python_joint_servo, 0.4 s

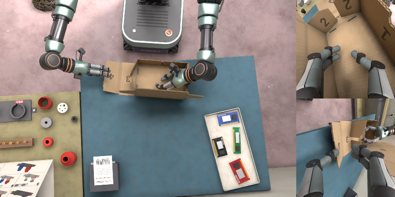R joints 43 13 46 61 -96 -96, 618 -179 929, 1 79 -61, 1 61 79, 29, tips 0 -25 146, 12 22 147, -12 22 147. L joints 39 0 52 43 -85 -31, 631 72 887, 9 -68 -73, -85 33 -42, 27, tips 0 22 144, 12 -21 147, -12 -22 147. Torso joints 767. Base. Camera 900 31 2161, -15 -1 -99, -7 100 0
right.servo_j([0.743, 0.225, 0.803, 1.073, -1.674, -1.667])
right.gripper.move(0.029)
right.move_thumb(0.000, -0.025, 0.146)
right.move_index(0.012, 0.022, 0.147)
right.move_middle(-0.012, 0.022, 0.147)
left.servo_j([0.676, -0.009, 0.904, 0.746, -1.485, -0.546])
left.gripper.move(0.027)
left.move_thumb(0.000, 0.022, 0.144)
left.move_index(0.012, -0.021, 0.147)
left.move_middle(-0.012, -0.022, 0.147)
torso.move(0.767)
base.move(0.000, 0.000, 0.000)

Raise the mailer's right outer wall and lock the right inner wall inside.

right.servo_j([0.742, 0.193, 0.839, 1.081, -1.682, -1.625])
right.gripper.move(0.022)
right.move_thumb(0.000, -0.017, 0.144)
left.servo_j([0.672, -0.012, 0.876, 0.744, -1.467, -0.559])
left.gripper.move(0.047)
left.move_thumb(0.000, 0.042, 0.149)
torso.move(0.766)
